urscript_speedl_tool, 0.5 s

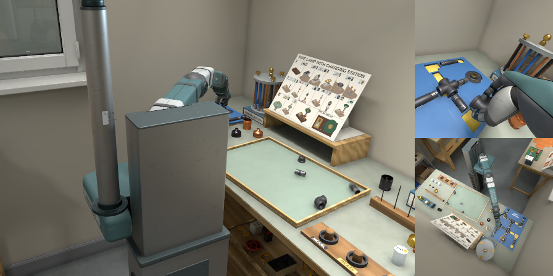R 79 654 1799, -24 94 23, 64 -2 77, 12, tips 16 29 124, 16 67 125, 7 45 63. Base. Camera 743, 1 41 91, 100 -3 0

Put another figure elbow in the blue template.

speedl(in_tool([0.000, 0.000, 0.000, 0.00, 0.00, 0.00]), a=5)
rq_move(255)
set_thumb([0.000, 0.000, 0.000])
set_index([0.000, 0.000, 0.000])
set_middle([0.000, 0.000, 0.000])
set_base([0.029, 0.000, 0.000])
